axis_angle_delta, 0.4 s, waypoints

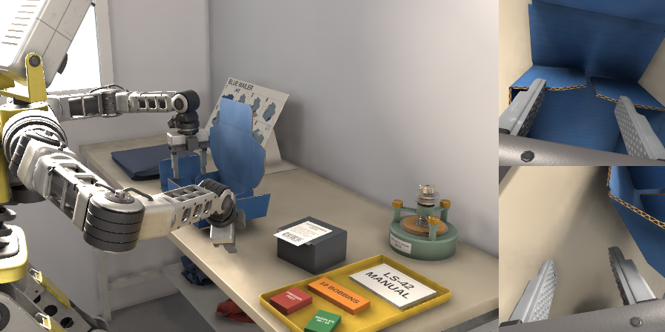R 449 -224 47, 41 54 -73, 32 67 67, 54. L 471 159 87, 1 -1 -100, 100 0 1, 72. Base. Camera -1 -1356 612, 38 87 -31, 92 -40 0

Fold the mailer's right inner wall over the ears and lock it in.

right position: 2.7 7.1 -0.3; rotation: 0.58 -0.64 0.51 8.2
left position: -0.1 0.2 -1.5; rotation: 0.32 0.94 -0.11 0.8; gripper: 7.2
base: 0.0 0.0 0.0
